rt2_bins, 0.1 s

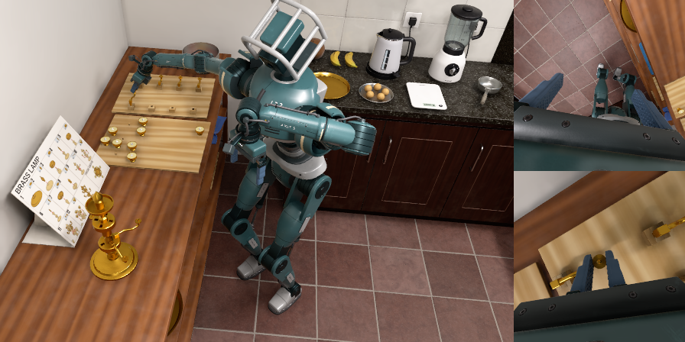R 195 -866 63, 30 -38 -87, -85 -53 -7, 21. L 382 228 443, 0 0 -100, 0 -100 0, 110. Base. Camera 1052 1018 1407, -49 -54 -68, -77 64 4

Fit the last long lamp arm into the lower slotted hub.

0 129 134 140 134 131 128 255 128 128 128 128 128 128 0 128 128 128
